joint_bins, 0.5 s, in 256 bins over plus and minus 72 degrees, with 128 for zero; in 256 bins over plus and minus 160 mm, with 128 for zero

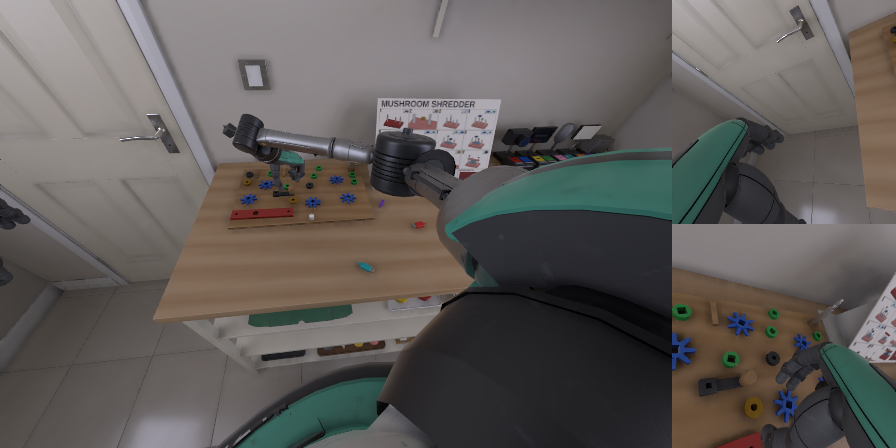R joints 74 30 -76 65 -141 97 -76, 612 -278 101, 0 1 -100, 31 -95 -1, 46, tips 15 16 125, 24 77 125, 6 77 125, -10 40 66, -21 39 60. L joints 53 41 -30 118 44 -105 41, 486 189 279, 0 0 -100, -100 0 0, 96, tips 15 12 123, 21 -106 124, 4 -106 125, -13 -107 122, -28 -104 102. Torso joints 351. Base. Head -37 46. Camera 79 -49 527, 53 -42 -74, -60 -80 2

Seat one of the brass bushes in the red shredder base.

124 118 127 107 127 124 138 124 128 128 128 128 128 128 128 128 128 128 128 128 128 128 128 128 128 128 128 128 128 128 255 128 128 128 128 128 128 128 128 128 128 128 128 128 128 128 128 128 128 128 128 128
